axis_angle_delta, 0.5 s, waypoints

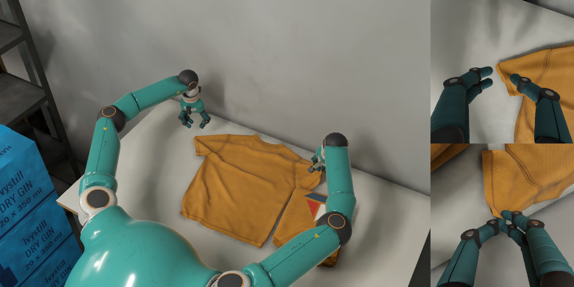R 748 -139 69, 34 26 -90, 20 92 34, 0, tips 0 -2 144, 12 6 147, -12 -2 145. L 665 355 83, 13 5 -99, 30 -95 -1, 29, tips 0 22 144, 12 -24 146, -12 -24 145. Camera -362 -589 1327, 55 46 -70, 60 -80 -5

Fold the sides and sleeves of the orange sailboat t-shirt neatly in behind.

right position: -0.3 3.2 4.0; rotation: 0.09 0.51 -0.85 0.6; thumb: 0.0 2.7 -1.9; index: 0.0 -2.6 -1.5; middle: 0.0 -2.0 -1.3
left position: -0.1 0.1 -1.2; rotation: -0.68 0.23 0.69 1.0; gripper: 3.6; thumb: 0.0 0.5 0.1; index: 0.0 -0.2 0.1; middle: 0.0 -0.2 0.1
